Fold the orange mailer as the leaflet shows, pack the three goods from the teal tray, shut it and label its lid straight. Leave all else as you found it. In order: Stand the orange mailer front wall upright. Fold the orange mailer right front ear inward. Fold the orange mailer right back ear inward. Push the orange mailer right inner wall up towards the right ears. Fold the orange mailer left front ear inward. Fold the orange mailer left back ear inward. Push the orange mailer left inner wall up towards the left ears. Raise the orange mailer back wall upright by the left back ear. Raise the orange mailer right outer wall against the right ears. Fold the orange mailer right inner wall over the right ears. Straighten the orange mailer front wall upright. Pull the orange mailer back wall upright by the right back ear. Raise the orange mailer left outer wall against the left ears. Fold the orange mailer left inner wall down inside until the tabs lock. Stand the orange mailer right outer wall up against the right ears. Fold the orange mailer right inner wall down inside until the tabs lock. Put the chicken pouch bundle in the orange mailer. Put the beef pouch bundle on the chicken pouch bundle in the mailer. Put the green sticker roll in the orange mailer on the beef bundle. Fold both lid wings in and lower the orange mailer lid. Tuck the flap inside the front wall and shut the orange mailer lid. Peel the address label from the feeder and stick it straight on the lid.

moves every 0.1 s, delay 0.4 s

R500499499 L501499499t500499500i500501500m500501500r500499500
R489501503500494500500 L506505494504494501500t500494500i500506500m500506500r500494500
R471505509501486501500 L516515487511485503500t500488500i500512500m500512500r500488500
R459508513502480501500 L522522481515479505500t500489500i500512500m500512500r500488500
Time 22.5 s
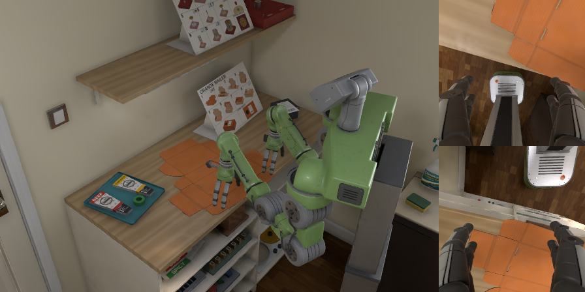C536 R558818657500600500458500409126t518426647i518574647m482574647r482426647e597783597 L505809593500600500542500591126t518574647i518426647m482426647r482574647e543769530

R455508514502478501500 L525523479517477505500t500491500i500511500m500511500r500489500
R454507514502478501500e474496521 L525522480517477505500t500494500i500511500m500511500r500489500e517529474
R454507515502478502500 L525522481516477505500t500495500i500511500m500511500r500489500
R454508515502478502500 L519516485514483504500t500495500i500511500m500511500r500489500
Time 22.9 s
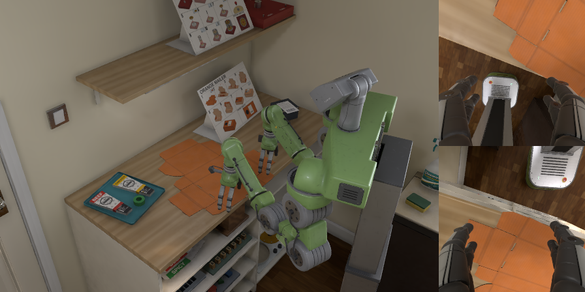C536 R550820660500600500470500405126t518426647i518574647m482574647r482426647e594784600 L509813590496600509529492595113t518565647i518435647m482435647r482565647e546776525

R455508515503478502500e484500512 L510507491507492502500t500493500i500511500m500511500r500489500e510518481
R465506511502483502500e479496513 Lt500492500i500511500m500511500r500489500e500506499
R483503506501492501500 Lt500491500i500512500m500512500r500488500
R496499501 Lt500491500i500505500m500505500r500495500
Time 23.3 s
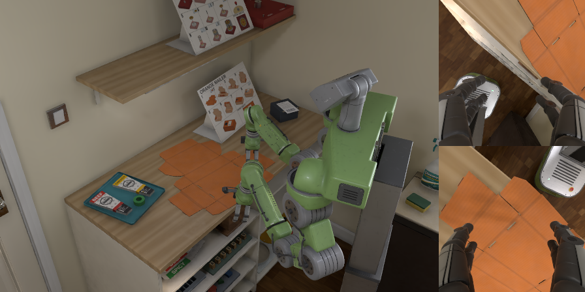C536 R528824667499600501506501400126t518426647i518574647m482574647r482426647e580783612 L519823582481594530497469595089t518555647i518450647m482450647r482550647e562797501

Lt500491500i500505500m500505500r500495500
Lt500492500i500503500m500503500r500497500
Lt500500499
Lt500492498i500515497m500515497r500485497
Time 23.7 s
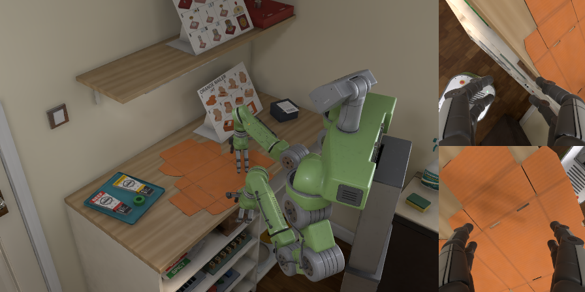C536 R519826670498600502521503402126t518426647i518574647m482574647r482426647e574782616 L519823582481593530496468595066t518545647i518463647m482463647r482537647e562798500

R500500499 L500499499t500497500i500501500m500501500r500499500
R501499499 Lt500499500i500499500m500499500r500501500
Lt500499501i500494501m500494501r500506501
hold
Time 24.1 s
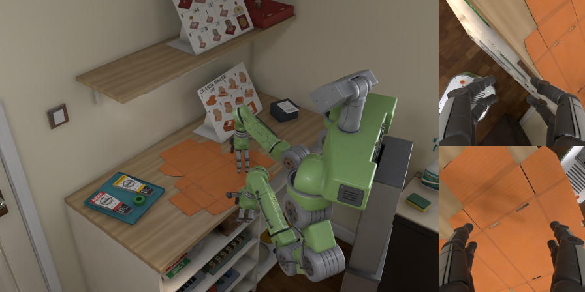C536 R519826670497600503520503402126t518426647i518574647m482574647r482426647e575782616 L520823582481593530496468595054t518538646i518468646m482468646r482532646e562798500

R501499498
Re500499499 Le500500499
R500494499e500494500 L500495499e500496499
R500486499e500488500 L500487499e500489500
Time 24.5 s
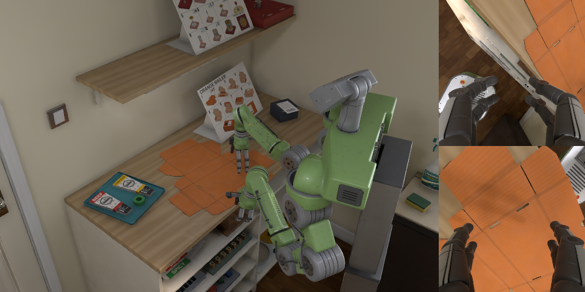C536 R519826670497600503520503402126t518426647i518574647m482574647r482426647e575782615 L520823582481593530496468595052t518535647i518467647m482467647r482533647e562798500

R501478499e499483501 L501479499e499484502
R501479499e499482501 L501479499e499483502
R501480499e499482501 L501480499e499483501
R500482499e499483501 L500482499e500483500
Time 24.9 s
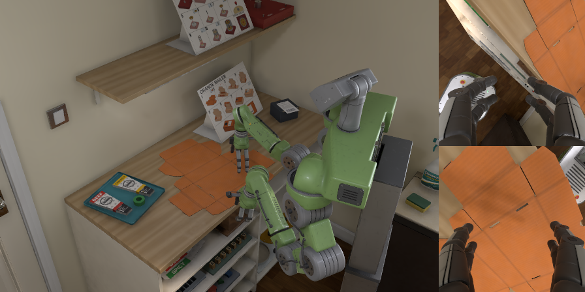C536 R519823669497600503520503402126t518426647i518574647m482574647r482426647e575779615 L520820582481593530496468595051t518534647i518466647m482466647r482534647e562796500

R500483499e499484500 L500483499e500483500
R500484499e500484500 L500484498e500484499
R501483499e500484500 L501484498e500484499
R501482499e500484500 L501484499e500484500
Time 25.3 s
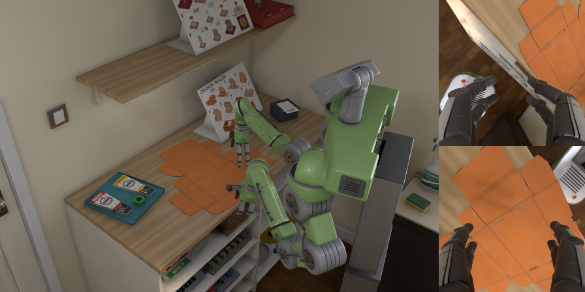C536 R519816669497600503520503402126t518426647i518574647m482574647r482426647e575774615 L520813582481593530496468595051t518534647i518466647m482466647r482534647e562791501

R501483499e500484500 L501483499e500484500
R501483499e500483500 L500483499e500484500
R501483499e500483500 L500483499e500484500
R500486499e500485499 L501487499e501485499
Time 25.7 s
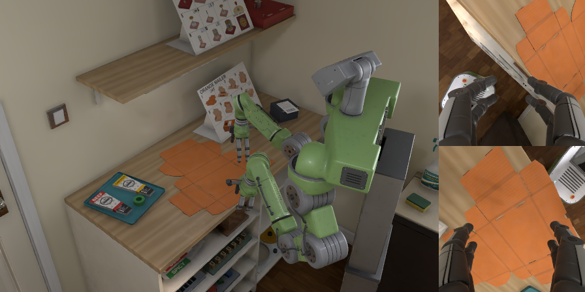C536 R519808670497600503520503402126t518426647i518574647m482574647r482426647e575765616 L520805582481593530496468595051t518534647i518466647m482466647r482534647e562782501

Re500491499 L501493499e501490498
hold
hold
hold
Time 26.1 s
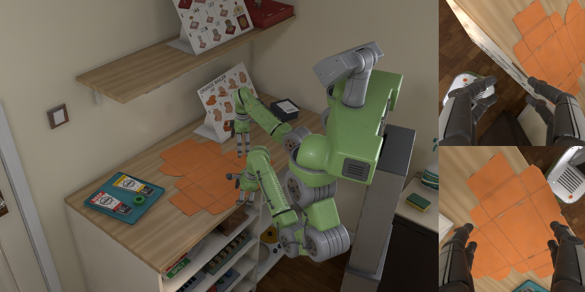C536 R519802670497600503520504402126t518426647i518574647m482574647r482426647e575758616 L520799582481593530496468595051t518534647i518466647m482466647r482534647e562775501

R501498499
B501499499
B507494491
B518484477
B529473463
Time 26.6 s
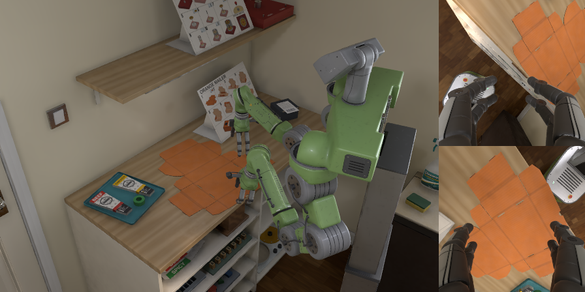C536 R519802670497600503520503402126t518426647i518574647m482574647r482426647e575757615 L520798582481593530496468595051t518534647i518466647m482466647r482534647e562774500

B537465452
B542460446
B543459444
B540462448
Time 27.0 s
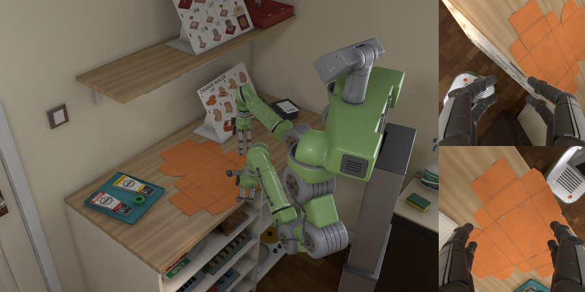C536 R523800676497600504516504401126t518426647i518574647m482574647r482426647e576757625 L520798589482593532500467594051t518534647i518466647m482466647r482534647e557774511

L503498495501499500500 B532470457
B522479470
R501494491 B510490486
hold
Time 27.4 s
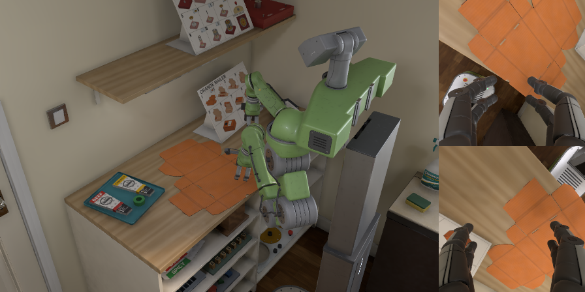C536 R535802708498600503503503400126t518426647i518574647m482574647r482426647e581757645 L520799622487593533513468594051t518534647i518466647m482466647r482534647e548774534

hold
hold
hold
L500501505
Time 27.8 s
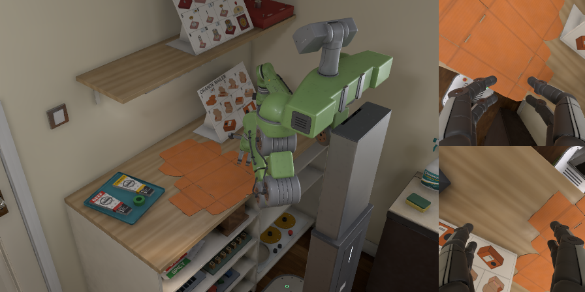C536 R548802727498600503494503400126t518426647i518574647m482574647r482426647e587757658 L525798642489593534521468593051t518534647i518466647m482466647r482534647e543774550

hold
hold
hold
hold
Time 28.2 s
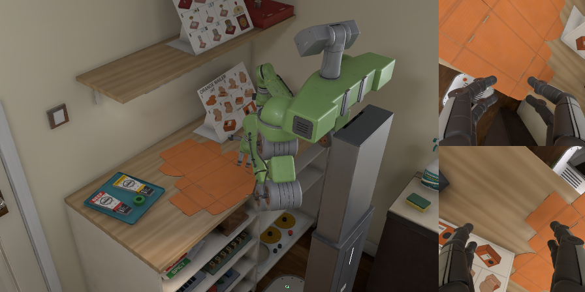C536 R547801725498600504494504400126t518426647i518574647m482574647r482426647e586757659 L524798640489593535520468592051t518534647i518466647m482466647r482534647e543774551

hold
R493512482500491500500 L501516485505490500500
R486525465499482499500 L502533472511479500500
R484530455499477499500 L504541463514475500500
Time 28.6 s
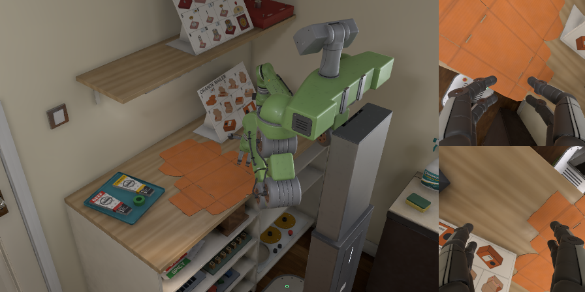C536 R547802726498600503494503400126t518426647i518574647m482574647r482426647e586757659 L524798641489593535520468592051t518534647i518466647m482466647r482534647e543774551

R483527454500477499500 L504539462515475499500
R483528454500477499500 L504539462514475499500
R483529456499478499500 L504539464514474499500
R483531457499478499500 L504540465514474499500
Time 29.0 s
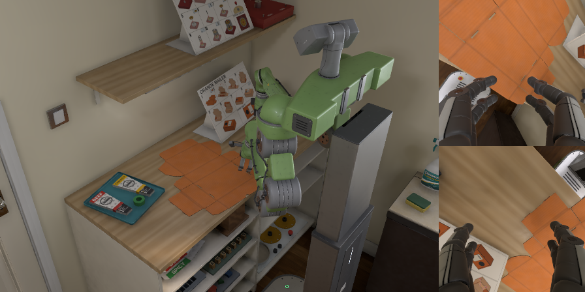C536 R544808717498600502510503401126t518426647i518574647m482574647r482426647e587762651 L524807634482589541503459591051t518534647i518466647m482466647r482534647e545780533

R483531458499477500500 L504541466514474499500
R484530457499477500500 L504541466514474499500
R485527460499479500500 L504537469513476499500
R491517474499487500500 L502522480509484500500
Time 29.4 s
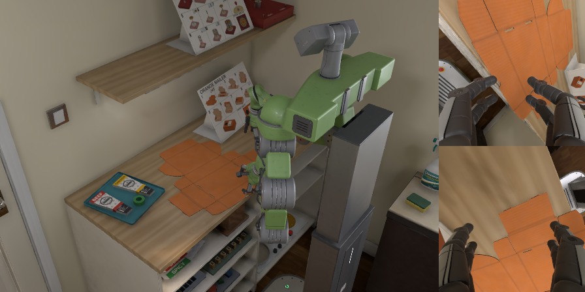C536 R537820698499600502542502409126t518426647i518574647m482574647r482426647e590769640 L526823619466580549472442576051t518534647i518466647m482466647r482534647e539780510

R497506490 L501508492
hold
hold
hold
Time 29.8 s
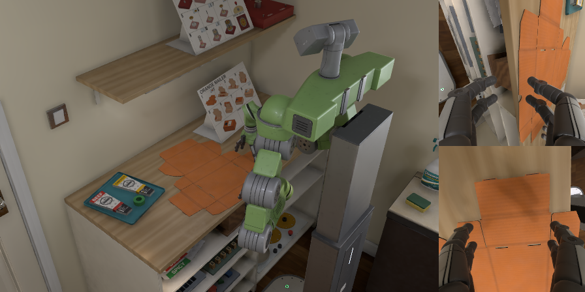C536 R530832681500600501568501427126t518426647i518574647m482574647r482426647e592773634 L527839606450571549450430551051t518534647i518466647m482466647r482534647e523780509

hold
R501499500 L501500500
R501499501
L502499501
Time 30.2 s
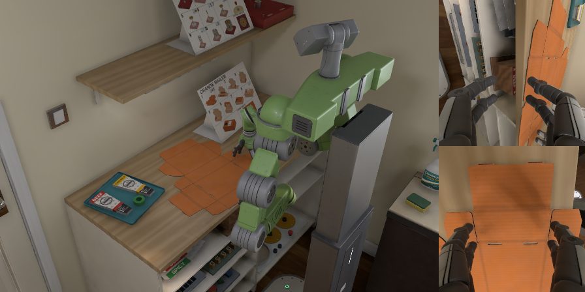C536 R530833680500600500569500428126t518426647i518574647m482574647r482426647e592773634 L527840605448570548449429548051t518534647i518466647m482466647r482534647e523780509

hold
hold
hold
R502508500 L500500499
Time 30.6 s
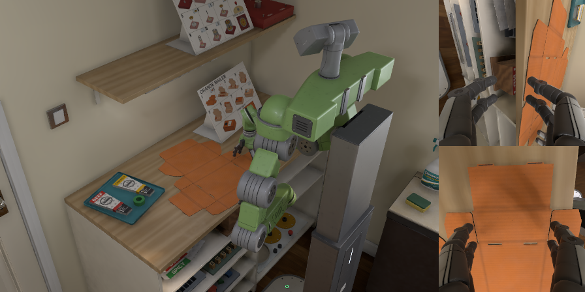C536 R530833680500600500569500428126t518426647i518574647m482574647r482426647e592773634 L527840605448571548449429548051t518534647i518466647m482466647r482534647e523780509

R502515500
R502516500500499499500
R501511500
R501508500500500500500
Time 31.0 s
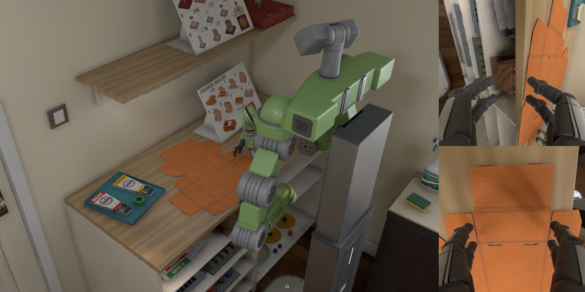C536 R530833681500600500569500428126t518426647i518574647m482574647r482426647e592773634 L527839605448571548449429548051t518534647i518466647m482466647r482534647e523780510

R501506499
hold
hold
hold
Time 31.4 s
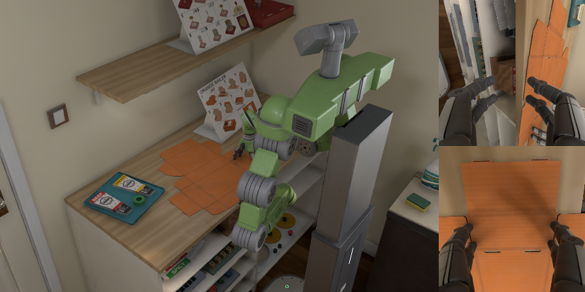C536 R530839681501600500570500428126t518426647i518574647m482574647r482426647e592775634 L527840605448571548449429548051t518534647i518466647m482466647r482534647e523780509

R504504497500499500500
R506505495
R508505494500498500500
R510505492500497500500
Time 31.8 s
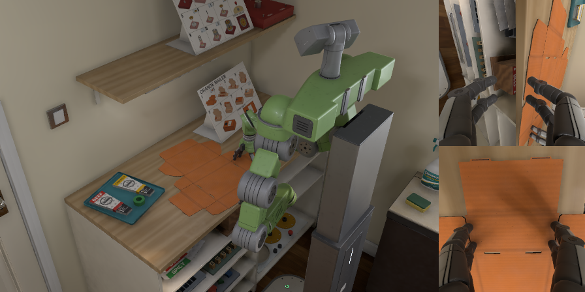C536 R530839681500600500569500428126t518426647i518574646m482574646r482426647e592775634 L527840605448571548449429548051t518534647i518466647m482466647r482534647e523780509

R512505491500496500500
R512505491500496500500
R510505493500497500500t500502501r500502501
R508505494500498500500
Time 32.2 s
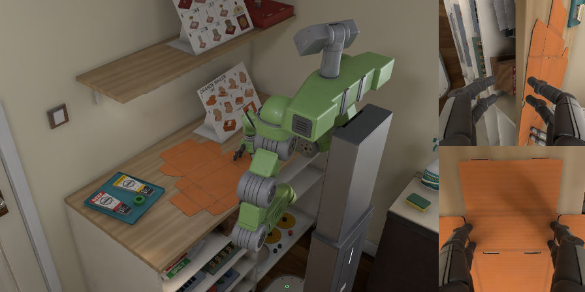C536 R532839680500600500571500429126t519425646i518573647m482573647r482425646e594775633 L527840605448571548448429548051t518534647i518466647m482466647r482534647e523780509

R506505496
R505505497500499500500m500501500
Rr500503501
Ri500501500
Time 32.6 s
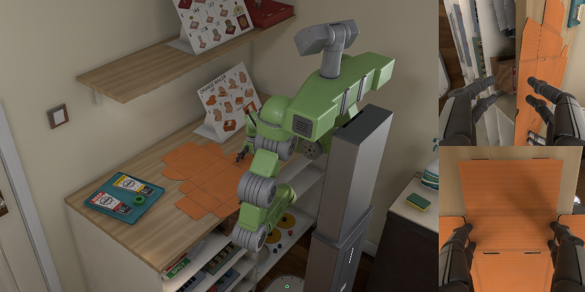C536 R535839677500600500574500432126t519425646i518574647m482573647r482425646e596775630 L527840605448571548449429548051t518534647i518466647m482466647r482534647e523780509

R503505498
R503503498r500503501 L500500502t500496500i500504500m500504500r500496500
R503498498t499502501 L495501506t500495500i500505500m500505500r500495500
R497493500m500501499 L490501510t500495500i500505500m500505500r500495500
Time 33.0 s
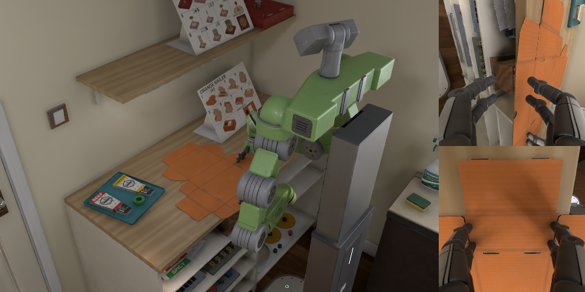C536 R536839677500600500574500433126t519425647i518574647m482574647r482425646e597775630 L527840605448571548449429548051t518534647i518466647m482466647r482534647e523780509

R478489505 L487500512t500495500i500505500m500505500r500495500
R460487509t500500499r500499500 L487500513t500495500i500505500m500505500r500495500
R451489511t501499499 L487500512t500495500i500505500m500505500r500495500
R450493511500501500500 L489499511t500495500i500505500m500505500r500495500
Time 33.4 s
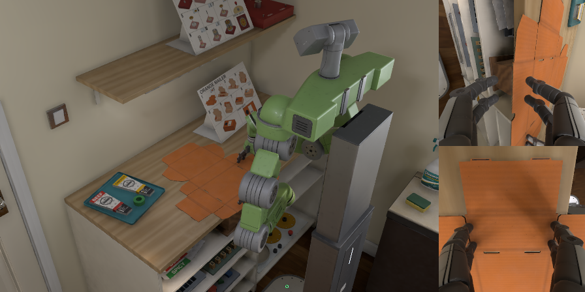C536 R536838676500600500574500433126t518427647i518574647m482574647r482427647e597775630 L525840607448571548448429548044t518530647i518470647m482470647r482530647e525780509

R450496511m500499501 L494499506t500495500i500505500m500505500r500495500
R451498510t500499500 L499499501t500495500i500505500m500505500r500495500
R452499510 L501498499t500495500i500505500m500505500r500495500
R452501511 L501497499t500495500i500505500m500505500r500495500
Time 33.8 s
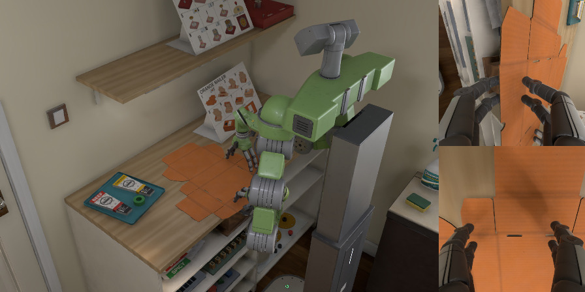C536 R520834680501600500574499433126t518427647i518575647m482575646r482426647e586773637 L520840612448571548448429548032t518524647i518475647m482475647r482525647e534782508

R451505511500501501500 Lt500495500i500505500m500505500r500495500
R456507510 L501498499t500495500i500505500m500505500r500495500
R475509506 L501498500t500495500i500506500m500506500r500495500
R492510502501500502500 L502498500t500495500i500506500m500506500r500495500
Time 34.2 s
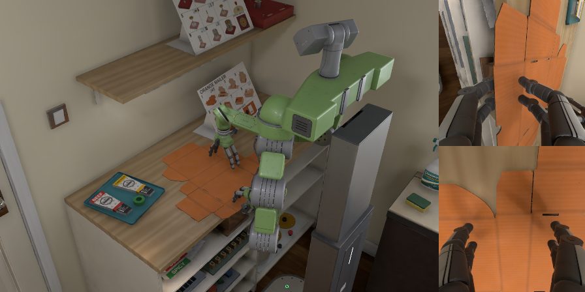C536 R496834685502600500574499433126t519426647i518575647m482574647r482426647e562765647 L519839613448571548449429548019t518517647i518481647m482481647r482518647e536782509

R502510499 L502498499t500495500i500506500m500506500r500495500
R503507499 L503497499t500499500i500501500m500501500r500495500
R503506499i500499500 Lr500495500
R502506500 L500495500499500498500t500497499i500505498m500505498r500497499
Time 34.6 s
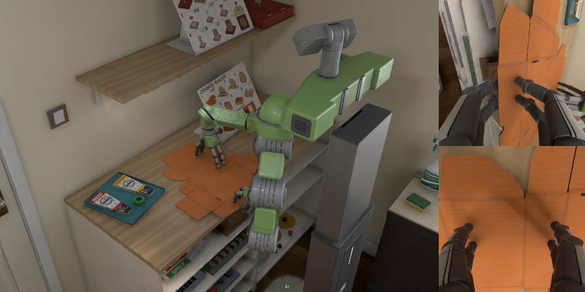C536 R484838687502600500573499432126t519426647i518575647m482574647r482426647e550758652 L518839613448571548448429548008t518511647i518487647m482487647r482512647e535782509

L498483502495500494500t500486494i500520491m500520491r500483491
Rt500501500 L495470505491500491500t500477488i500533481m500533481r500470482
Rm500499500 L491458509489500489500t500474484i500538475m500538475r500464475
L487452514488500488500
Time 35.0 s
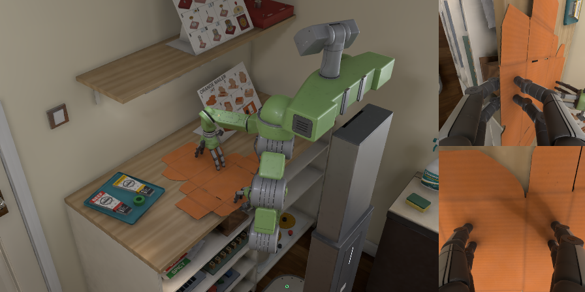C536 R484839687500600500573500432126t518426647i518575646m482574647r482426647e550759652 L519838613449571548448430549006t518510647i518487648m482487648r482509647e536782508

Ri500497501r500500499 L481450519487500487500
L477452524487500487500i500535477m500535477r500467477
L473455528487500487500
Ri500497501 L472461529488500488500
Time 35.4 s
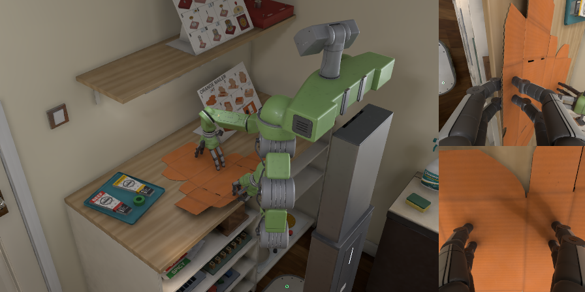C536 R484839687500600500573500432126t518426646i518575646m482575646r482426647e550759652 L516822615460584537439446557000t518506646i518492646m482492646r482506646e546782517

Rt500501501r500501501 L473469528490500490500
L476478525493499492500
L481485520495499495500
Rm500500501 L488493513i500533479m500533479r500468478
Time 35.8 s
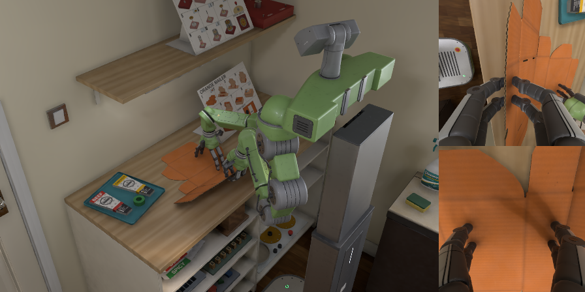C536 R484839687500600500573500432126t519425646i518574646m482574646r482425646e550758653 L506804624477595522431468565000t518506645i518493645m482492645r482505645e544778546

Rt500502501i500498502 L500503501501500501500
Rr500501501 L513514489503500503500e512512477
Rr500501501 L523525479504499505500
Ri500497501 L528533474506499506500
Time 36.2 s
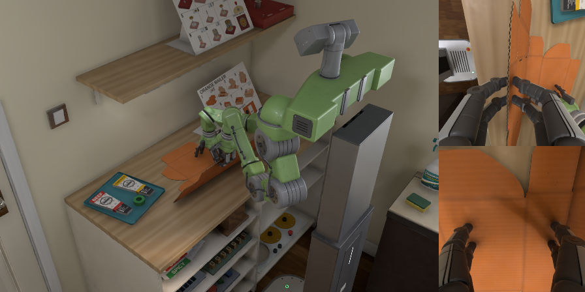C536 R484839687500600500573500432126t519425647i518574646m482574646r482425646e550759653 L498796632485598515429479567000t518506645i518493645m482493645r482506645e537770561

L528538474506500507500
Rt499502500m500500499 L524535479506500506500
L514522488
hold
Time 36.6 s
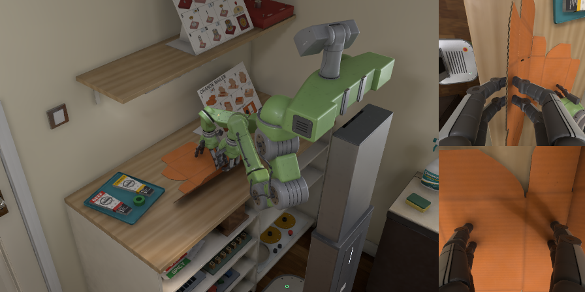C536 R484839687500600500573500432126t519426647i518574647m482574647r482426647e550759652 L504802626479596520430472566000t518506646i518493645m482493645r482506645e541774553

Li500534477m500535477
Rr500502500 L501501500
R504498497t500505500i500494500m500495500r500505500e504501498 L502502499
R508476494t500510500i500489500m500489501r500510500 L503506498500500500500
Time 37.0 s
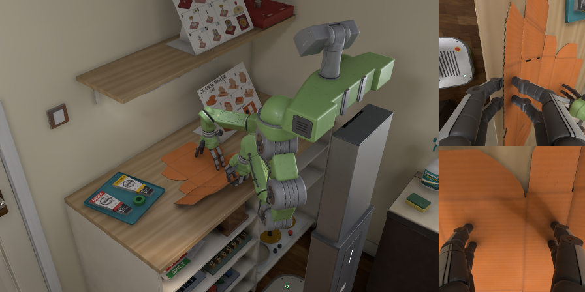C536 R484839687500600500573500432126t518426646i518574647m482574646r482426647e550759653 L512813619473592527433462563000t518505645i518492646m482492646r482506645e547781533

R510453488500504500500t501512500i500489500m500487500r500512500 L505509496500500501500
R511445477501515500500t500510500i500490499m500488500r500511499 L506512494500499501500
R513451465501527500500t500507500i500489500m500489500r500511500 L505513493
R517463457501535500500t500505500i500489500m500488500r500511500 L503514493500498501500
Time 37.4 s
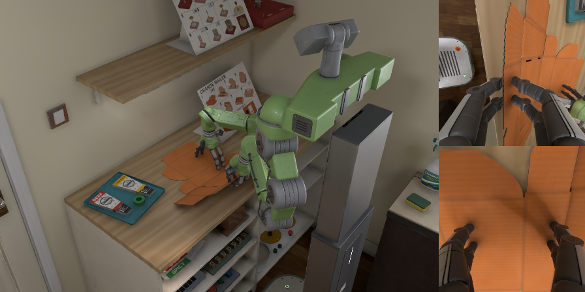C536 R485836686501600500573500432120t518432647i518568647m482568647r482431647e552759651 L512814619472592527433461563000t518505645i518492646m482492646r482506645e548781532

R523477458500537500500t500504500i500488500m500488500r500512500e525506476 L502515493501498501500e500502496
R535500470498536501500t500506500i500489500m500488500r500512500 L501517494501498501500e501504490
R545519483495533503500t500508500i500490500m500495500r500510500 L500518495501498502500
R550532492494532504500t500509500i500495500m500495500r500505500 L501519495501498502500
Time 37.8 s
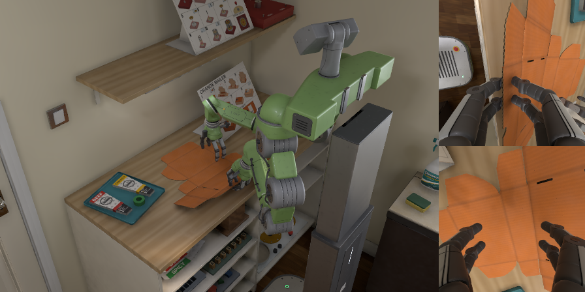C536 R490816674499600502547502412095t518443647i518554647m482553647r482446647e561761642 L513818617470591528433459561000t518505645i518492646m482491646r482506645e548782527

R545533494496533504500t500509500i500497500r500503500 L501518497501498502500
R533529492499535499500t500499500i500496500m500495500r500504500 L501518497500498502500i500535477m500536475r500469479
R520521490502536495500t500510500i500478497m500479497r500521497 L500518497
R510515489504538492500t500501500i500499500m500500499r500500499 L499518498
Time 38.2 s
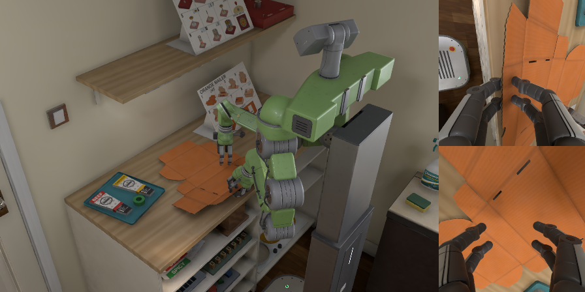C536 R506821665495600499500499400075t518452647i518543647m482544647r482458647e579771635 L513825615467589530433455559000t518505645i518492646m482491646r482506645e549783522

R506511490505534492500t500504499i500505500m500505500r500495500 L499516499
R503505494503521495500i500510501m500510501r500490501 L500510499498499498500
R502501498501507498500t500501500i500505500
R501500500
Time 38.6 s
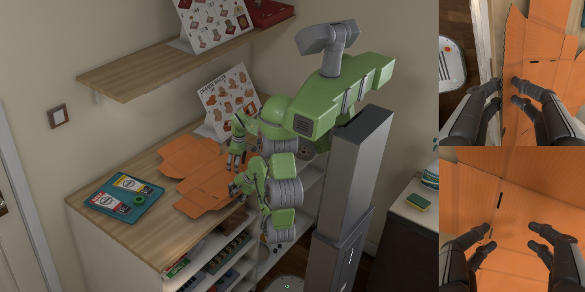C536 R517831662499600502451502413055t518459647i518530646m482531645r482469645e587778631 L514833614464588531433453557000t518505645i518492646m482491646r482506645e548784519

Rr500499500
R501502499500500500500
R504508500500502500500
R506514500
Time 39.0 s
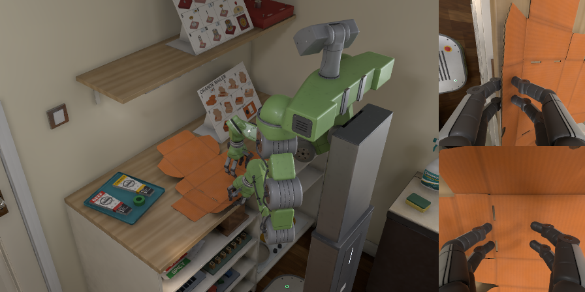C536 R518832661505600505436507424065t518459647i518540647m482540646r482460646e586778630 L513835614465588531433453557000t518505645i518491646m482491646r482506645e548784519

R505515500
R502511500500501500500 L500501499498500499500
R501507500 L499500500496501497500
R501505500 L498498501494502494500
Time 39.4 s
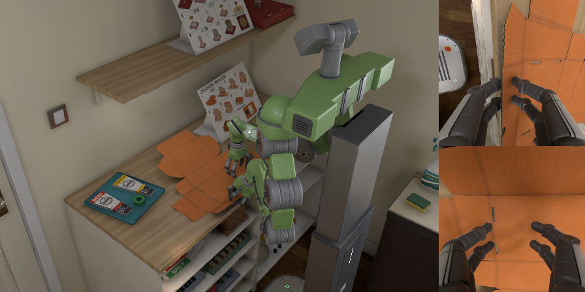C536 R519835661505600505434507425066t518459647i518541647m482540646r482459646e587779630 L514835614465588531433453557000t518505645i518491646m482491646r482506645e548784519

R501505500 L496496503491501491500
Rm500502501 L493494506488500488500
L490492509484500484500i500536476m500537475r500469481
Ri500502501 L488492511482500481500
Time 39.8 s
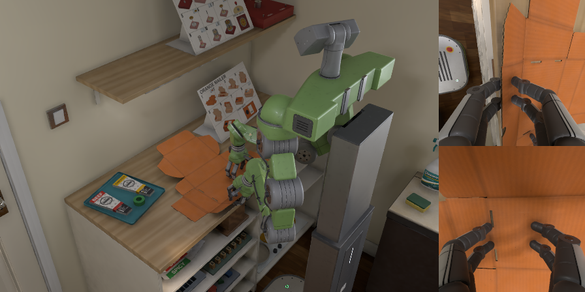C536 R519838661504600505434506425065t518459647i518540646m482540646r482459646e588780630 L513834614468590529432457560000t518505645i518491646m482491646r482506645e549784522

L486493513481500479500
L485495514481500479500
Rm500503501 L485498515482500481500
L485500514484500483500
